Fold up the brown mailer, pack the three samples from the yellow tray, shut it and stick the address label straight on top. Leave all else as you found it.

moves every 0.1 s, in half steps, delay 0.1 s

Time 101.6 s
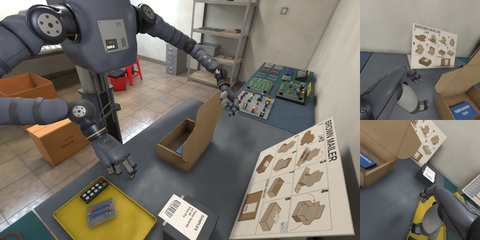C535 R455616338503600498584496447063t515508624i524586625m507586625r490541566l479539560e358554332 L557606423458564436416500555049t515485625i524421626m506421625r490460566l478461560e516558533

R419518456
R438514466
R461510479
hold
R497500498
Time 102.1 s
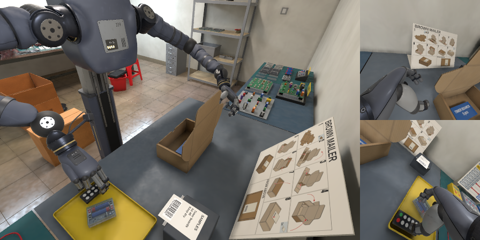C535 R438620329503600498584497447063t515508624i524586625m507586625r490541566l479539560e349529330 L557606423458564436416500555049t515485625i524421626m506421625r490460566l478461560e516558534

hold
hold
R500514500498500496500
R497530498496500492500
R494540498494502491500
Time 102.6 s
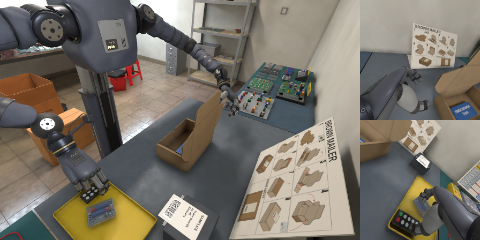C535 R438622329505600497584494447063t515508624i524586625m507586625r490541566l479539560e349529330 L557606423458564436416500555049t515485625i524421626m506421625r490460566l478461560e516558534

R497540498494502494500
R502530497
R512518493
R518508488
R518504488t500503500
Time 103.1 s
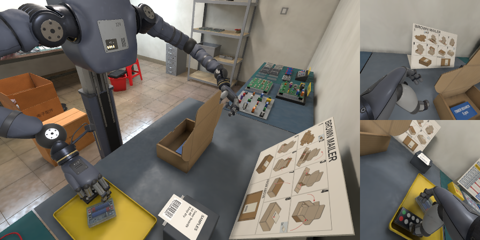C535 R439629328509599494584490446065t515505624i524586625m507585625r490541566l479539560e349538332 L557606423458564436416500555049t515485625i524421626m506421625r490460566l478461560e516558534

R506488494502500501500m499501501
R492470504504500505500
R483464511504500508500
R482472512504500508500
R487484508504500505500
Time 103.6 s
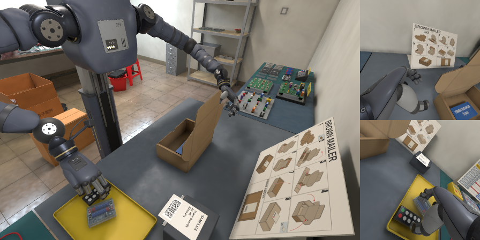C535 R438624328504600497584495446062t515509624i524586625m506585626r490541566l479539560e349533330 L557606423458564436416500555049t515485625i524421626m506421625r490460566l478461560e516558534

Rt500499500
hold
hold
R499514502500506500500t500505500i500496500m501496499
R497530505500510500500t500506500i500495500m501495499
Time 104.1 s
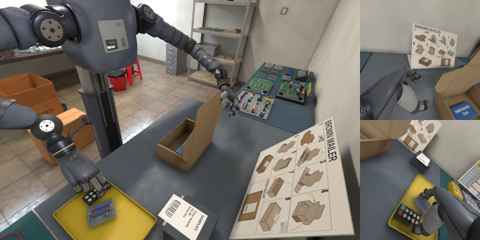C535 R437623329503600498584497445062t515508624i524585625m506585626r490541566l479539560e349530330 L557606423458564436416500555049t515485625i524421626m506421625r490460566l478461560e516558534

R496534502500508500500i500495500m500495500
R498532499i500499500m500499500
R500530500t501507500i499497500m500497500r500500499l500500499
R499526502t500502500i500499500m500499500r500499500l500501500
R499516502t500506500i500496500m500496500r500500499l500500499
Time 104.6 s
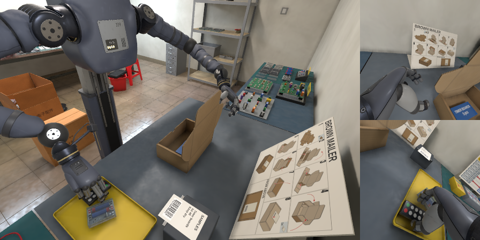C535 R436632329503600498581496441048t515517624i524580625m507579625r490541565l479539559e349539332 L557606423458564436416500555049t515485625i524421626m506421625r490460566l478461560e516558534

Rt500498500i500499500m500500501r500500501l500500501
hold
Ri500501500
Rt500498500
Rt500505501i500494500m500494500
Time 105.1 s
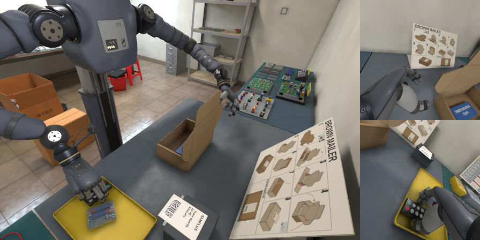C535 R436633329503600498581497441047t515516624i524578625m507578626r490540566l479539560e349541332 L557606423458564436416500555049t515485625i524421626m506421625r490460566l478461560e516558534

Rt500509501i500489500
Rt500504500i500495500m500494500
R501502498i500495500m500494500
Rt500506499i500498500m500498499l500500499
Rt500512498i499496499m500497498r500500497l500500497
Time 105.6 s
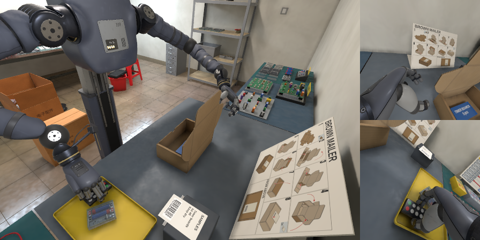C535 R436633329503600498581497441038t515518625i524570626m507571626r490540566l478539560e349541332 L557606423458564436416500555049t515485625i524421626m506421625r490460566l478461560e516558534

Rt501517497i499495499m500496498l501500497
Rt501515497r500500497
Ri500493498m499493498r500500497l501501497
hold
R500502500r500500497
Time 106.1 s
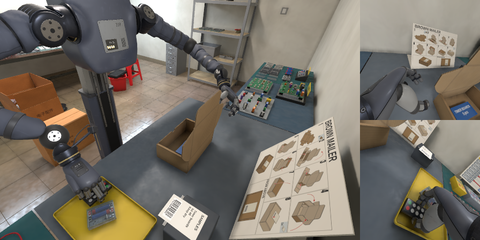C535 R436633329503600498581497441035t515521624i524571625m506572625r490540562l479540556e349541332 L557606423458564436416500555049t515485625i524421626m506421625r490460566l478461560e516558534

Ri499493499r500500497l500500498
R500496500
R500480500r500501497l500500498
R500460500
R500442500
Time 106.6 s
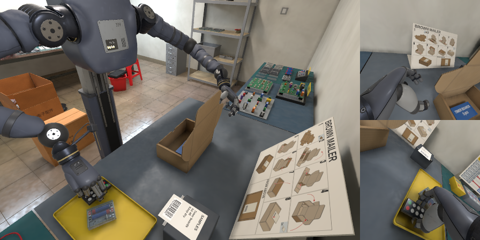C535 R436630329503600498581497441035t515521624i524571626m506572625r491541558l479540553e349539332 L557606423458564436416500555049t515485625i524421626m506421625r490460566l478461560e516558534

R500440500r499501499l500501499
R500466500
R500490500
Rr500501499l500501499
hold
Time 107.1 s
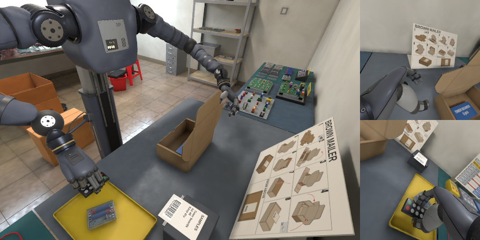C535 R436621329503600498581497441035t515521624i524571626m506572625r490542557l478541551e349528329 L557606423458564436416500555049t515485625i524421626m506421625r490460566l478461560e516558534

R507500504
R523494513
R545488523
R567484532500498500500
R582482542
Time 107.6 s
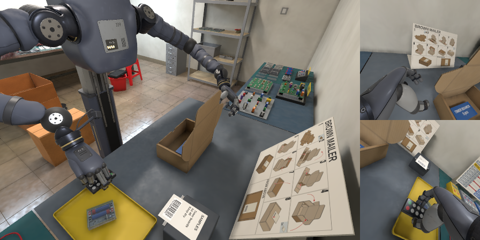C535 R443619333503600498581497441035t515521624i524571626m506572625r490543556l478542551e350535330 L557606423458564436416500555049t515485625i524421626m506421625r490460566l478461560e516558534

R589478547500498500500e557608511
R589478547
R588478544498498499500
R588480544
R587480546500498500500
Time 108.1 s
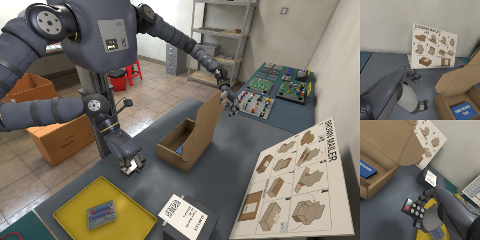C535 R468613345503600498582496443035t515521624i524571626m506572625r490543556l478542551e366563334 L557606423458564436416500555049t515485625i524421626m506421625r490460566l478461560e516558534

R587480550500498500500
R582484557500498500500
R579488562e598536529
R572492569e595530534
R567496573498498499500e591528541
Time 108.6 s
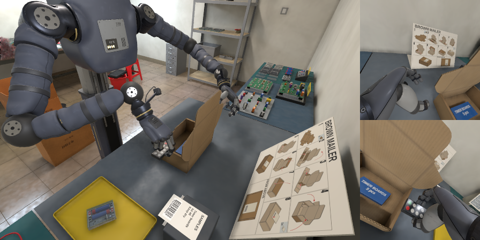C535 R491609360503600498583497444035t515521624i524571626m506572625r490543556l478542551e394579341 L557606423458564436416500555049t515485625i524421626m506421625r490460566l478461560e516558533

R565500576e585524546
R564500578e582518550
R563500580
R558510572501498498500
R542536552
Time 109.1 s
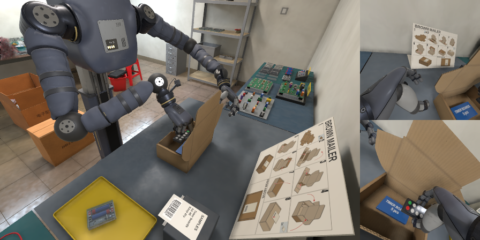C535 R509609382503600497584496445035t515521624i524571626m506572625r490543556l478542551e418585354 L557606423458564436416500555049t515485625i524421626m506421625r490460566l478461560e516558534

R525560531
R508572513
R501572503e485512509
R498556499i499492498m500494498
R498536499
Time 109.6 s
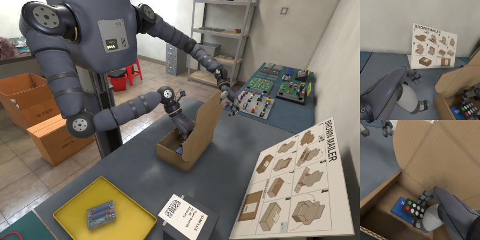C535 R513626388503600498584496446035t515521624i524571626m506572625r490543556l478542551e421589362 L557606423458564436416500555049t515485625i524421626m506421625r490460566l478461560e516558534

R500516500
R500504500
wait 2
Rt500509498i499495499m500496499
Rt500502500i500499500m500499500
Rt500499500i500501500m500501500
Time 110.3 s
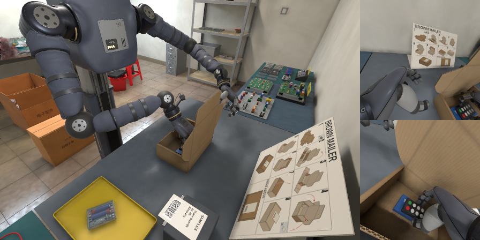C535 R513629388503600498584496446036t515520624i523571625m506572625r490543556l478542551e420590363 L557606423458564436416500555049t515485625i524421626m506421625r490460566l478461560e516558534

Rt500498500i500503500m500503500
Rt500497500i500504500m500504500
Rt500495500i500506500m500505500r500500501l500500501
Rt500488500i500513500m500513500r500500503l500498504
Rt500487500i500514500m500513500r500499504l500499503
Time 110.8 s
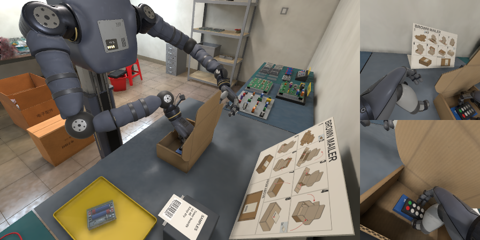C535 R513629388503600498584496446044t515516624i523575625m506576625r490542556l478542551e420590363 L557606423458564436416500555049t515485625i524421626m506421625r490460566l478461560e516558534

Rm500510500r500498507l500499504
Rr500500504l500500503
Rr500500503l501498505
Rr500500502
hold
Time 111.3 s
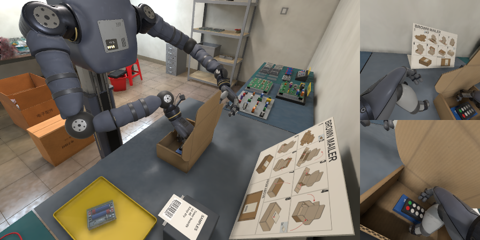C535 R513629388503600498584496446071t515504624i524589625m506590625r490541563l478540557e420590363 L557606423458564436416500555049t515485625i524421626m506421625r490460566l478461560e516558534

Rr500500502
Rr500499501
Rr500499501
R500490500
R500462500
R498434499
R493414493501502503500
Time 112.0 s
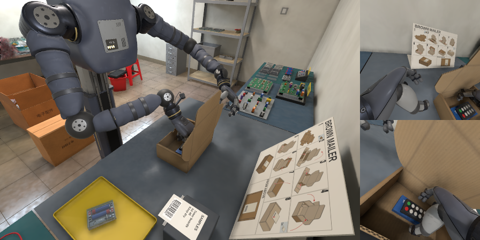C535 R513626388504600498584496446071t515503624i524589625m506590625r490540566l479539559e420589363 L557606423458564436416500555049t515485625i524421626m506421625r490460566l478461560e516558534

R481416478501504503500e509478472
R461446450500506500500e475484457
R441478425500510500500e442492450
R431494419500510500500e427492452
R431498419500510500500e423488454
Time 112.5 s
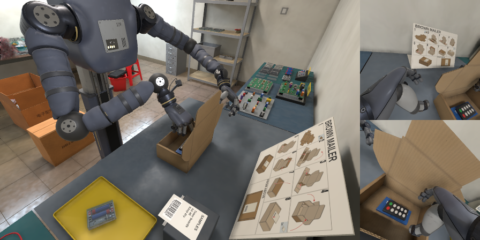C535 R505609378503600498581496442071t515503624i523589625m506590625r490540566l479539559e416585354 L557606423458564436416500555049t515485625i524421626m506421625r490460566l478461560e516558534

R434500418500512500500e420484457
R434504418500512500500e417480462
R433508420499512502500e418476465
R431510423499514502500e417472469
R430514425500516500500e417468474
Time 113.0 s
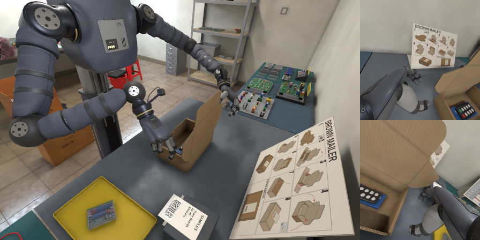C535 R487609355503600497574496433071t515503624i523589625m506590625r490540566l479539559e394580342 L557606423458564436416500555049t515485625i524421626m506421625r490460566l478461560e516558534

R430518425500518500500e418464479
R430520425500518500500e420460483
R430520425500518500500e424454484
R427522425500520500500
R429520427500520500500
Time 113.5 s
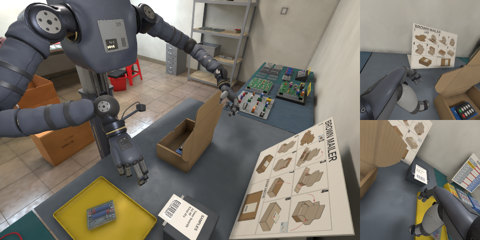C535 R467614334503600497562496422071t515503624i523589625m506590625r490540566l479539559e371570336 L557606423458564436416500555049t515485625i524421626m506421625r490460566l478461560e516558533

R430520425500518500500
R434520430499516502500
R447514446499514502500
R465508462500510500500
R483504482
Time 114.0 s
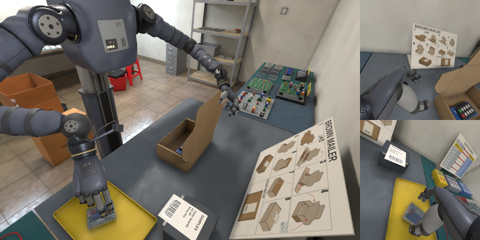C535 R449619315502600497549496413071t515503624i523589625m506590625r490540566l479539559e356556334 L557606423458564436416500555049t515485625i524421626m506421625r490460566l478461560e516558533

hold
hold
hold
hold
R498518496500502500500
R495534489500506500500
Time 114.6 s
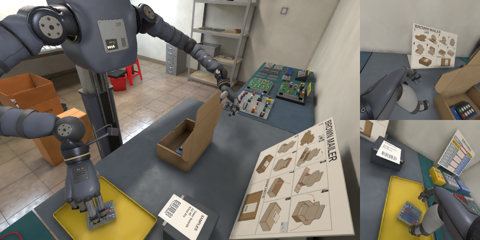C535 R447620313502600497547496412071t515503624i523589625m506590625r490540566l479539559e355554334 L557606423458564436416500555049t515485625i524421626m506421625r490460566l478461560e516558534

R497540491
R499542494500502500500
R498540499e507518507
R498534499
R501518498
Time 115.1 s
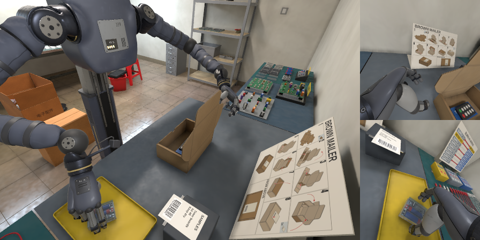C535 R446631311501600497545497411071t515503624i523589625m506590625r490540566l479539559e356560336 L557606423458564436416500555049t515485625i524421626m506421625r490460566l478461560e516558534

R499508502
hold
hold
Rt500504500i500496500m500496500
Rt500512500i500488500m500488500
Ri500488500m500488500
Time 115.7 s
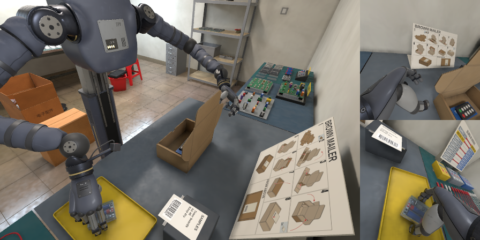C535 R446633311502600497545497411068t514504624i523587625m506587625r490540566l479539559e357561337 L557606423458564436416500555049t515485625i524421626m506421625r490460566l478461560e516558533

Rt501512500i500495500m500495500
Rt501499500m500499500
Rt501504500i500498500m500498500
R501502498t501509499i500494499m500495499r500500497l501501498
Rt501513499i500493499m500494498
Rr500500497l501500497
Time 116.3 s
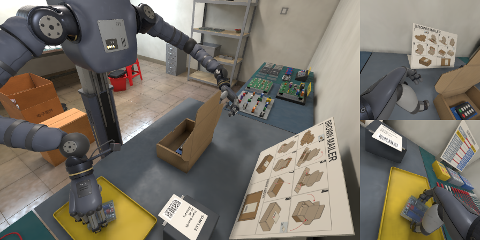C535 R446633311501600497545497411052t515511624i524578625m506578625r490540564l479539558e357561337 L557606423458564436416500555049t515485625i524421626m506421625r490460566l478461560e516558533

Rt501515499i499493500m500493499r500500497l500500498
Rr500500497l500500498
Ri499493499r500500497l500500498
Rr500500497l500501498
hold
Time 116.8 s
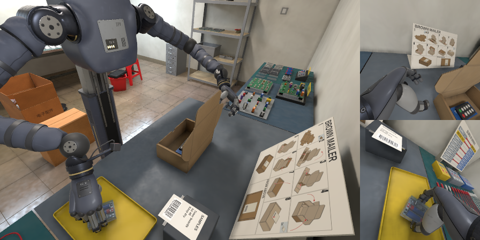C535 R446633311502600497545497411051t515511624i524577626m507577625r490540560l479539555e357561337 L557606423458564436416500555049t515485625i524421626m506421625r490460566l478461560e516558533

R500500500r500501498l500501498
R500484500
R500464500
R498444499r499501499l500501498
R500436500
R500458500
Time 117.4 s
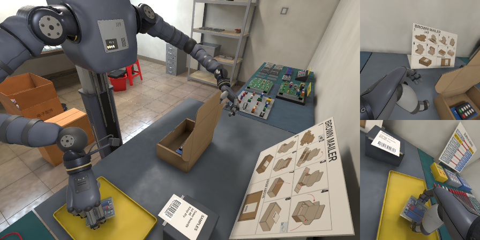C535 R446626311502600497545497411051t515511625i524577625m507577625r490541557l478541552e355557335 L557606423458564436416500555049t515485625i524421626m506421625r490460566l478461560e516558533

R500486500r500501499
hold
hold
R516494515500496500500
R532490535500492500500
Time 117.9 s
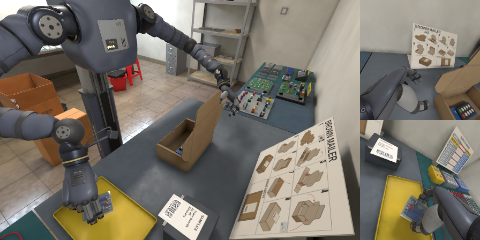C535 R446621311502600497545497411051t515511625i524577625m507577625r490542556l478542551e355554334 L557606423458564436416500555049t515485625i524421626m506421625r490460566l478461560e516558533

R549486554500488500500
R560482566500484500500
R568480571500482500500
R567480573500482500500e559548508
R567480573500482500500e564544509
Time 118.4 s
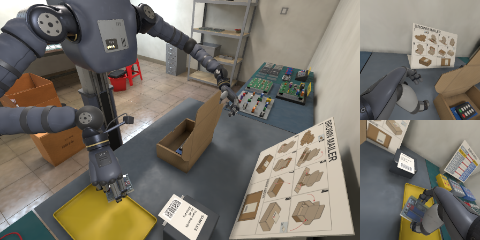C535 R460617326502600497555497417051t515511625i524577625m507577625r490542556l478542551e364565336 L557606423458564436416500555049t515485625i524421626m506421625r490460566l478461560e516558533

R565480572500482500500e569542512
R567480573500482500500e572540514
R567480573500482500500
R567482573501482498500
R564484573501484498500
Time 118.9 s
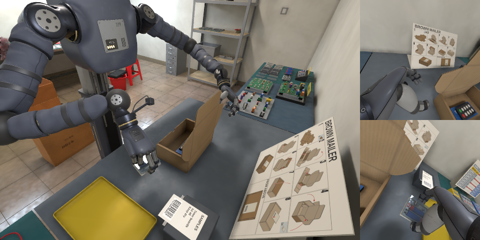C535 R478611346502600497569497427051t515511625i524577625m507577625r490542556l478542551e384577339 L557606423458564436416500555049t515485625i524421626m506421625r490460566l478461560e516558534

R563488575500486500500
R565494576500488500500
R565496576500488500500e579516533
R564498578500488500500e578510535
R562500577501490498500e573510541
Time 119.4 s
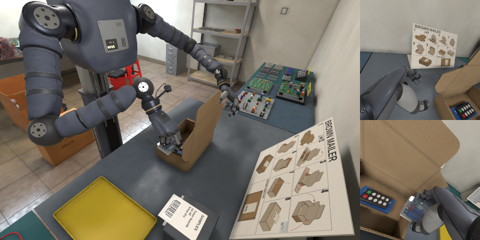C535 R496609367502600498578497437051t515511625i524577625m507577625r490542556l478542551e406584348 L557606423458564436416500555049t515485625i524421626m506421625r490460566l478461560e516558534

R560502576501490498500e568508545
R555514570500490500500e558506543
R547532560500492500500
R526554534501494498500
R508566510
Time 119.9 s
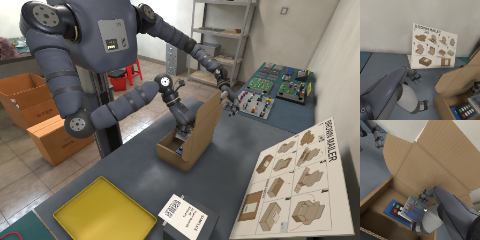C535 R512612387502600498583497445051t515511625i524577625m507577625r490542556l478542551e423586360 L557606423458564436416500555049t515485625i524421626m506421625r490460566l478461560e516558534

R498558499
R497540498
R498520499
hold
hold
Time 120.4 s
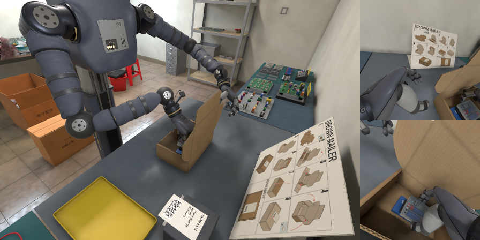C535 R513625388503600498584497446051t515511625i524577625m507577625r490542556l478542551e420589363 L557606423458564436416500555049t515485625i524421626m506421625r490460566l478461560e516558534

Rt500514498r500501500
Rt500511499i500495500m500495499
Rt500504500i500498500m500498500
Rt500499500i500501500m500501500r500499500
Rt500498500i500502500m500502500
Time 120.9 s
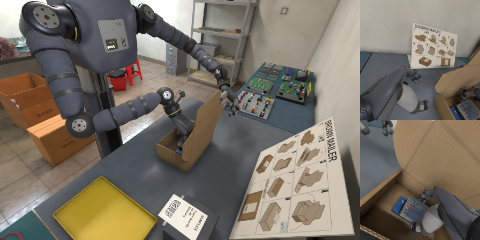C535 R513625388503600498584496446052t514510624i524578626m507578626r490543556l478542551e420589363 L557606423458564436416500555049t515485625i524421626m506421625r490460566l478461560e516558534

Rt500497500i500503500m500503500
Rt500496500i500504500m500504500
Rt500494500i500510500m500510500r500500503l500499503
Rt501496500r500499504
Rt501498500r500499507l501498506
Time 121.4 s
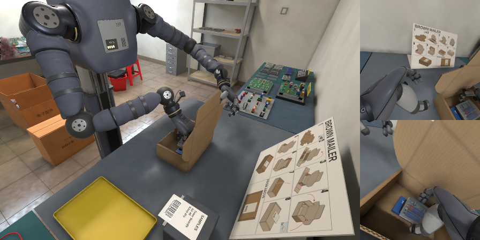C535 R513625388503600498584496446067t514505624i524586626m507586626r490542558l478541552e420589363 L557606423458564436416500555049t515485625i524421626m506421625r490460566l478461560e516558534

Rl500499503
Rr500499504
Rt500501500r500500502l500500502
Rr500500502
hold
R500498500l501500502
R500486500
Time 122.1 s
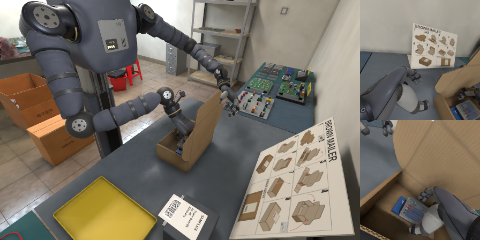C535 R513625388503600498584496446070t515504624i524589626m507590626r490540565l478539558e420589363 L557606423458564436416500555049t515485625i524421626m506421625r490460566l478461560e516558534

R500472500
R500466500e513490492
R500468500e513490492
R498482499499500502500
R500494500
